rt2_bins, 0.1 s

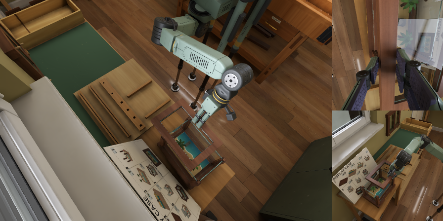R 622 426 233, 29 1 -96, 96 -4 29, 28. Base. Camera 925 503 894, -30 -27 -91, -77 64 7

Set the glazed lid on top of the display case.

0 130 143 124 126 128 127 253 128 128 128
